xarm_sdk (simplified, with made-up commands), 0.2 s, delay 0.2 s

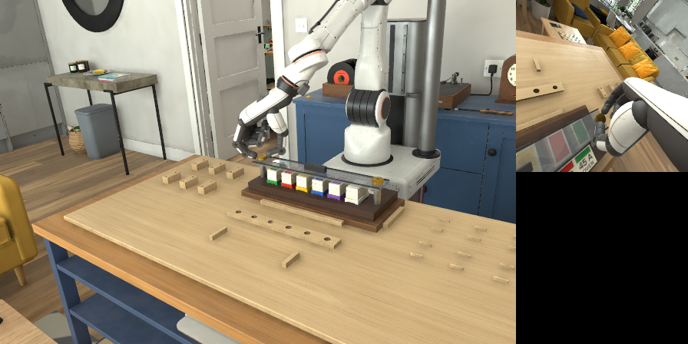R 495 -99 942, -2 0 -100, 56 -83 -1, 9, tips 25 45 154, 25 89 156, 9 62 105, -14 57 94, -30 56 84. Base. Camera 1372 618 1358, -71 -60 -37, -62 78 -7
arm.set_servo_cartesian([495.3, -99.1, 941.6, -179.6, 1.0, 33.8])
arm.set_gripper_position(58)
arm.move_thumb(24.7, 44.5, 154.5)
arm.move_index(24.8, 88.7, 156.1)
arm.move_middle(9.3, 61.5, 104.7)
arm.move_ring(-13.8, 56.6, 94.2)
arm.move_little(-30.2, 55.7, 84.1)
base.move(0.0, 0.0, 0.0)

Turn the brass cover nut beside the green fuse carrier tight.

arm.set_servo_cartesian([495.0, -99.9, 941.9, -180.1, 0.3, 25.7])
arm.set_gripper_position(21)
arm.move_thumb(25.1, 49.4, 152.4)
arm.move_index(26.0, 83.1, 154.1)
arm.move_middle(9.3, 61.5, 102.2)
arm.move_ring(-13.7, 57.1, 91.2)
arm.move_little(-30.2, 55.7, 81.7)
base.move(-0.1, 0.0, 0.0)
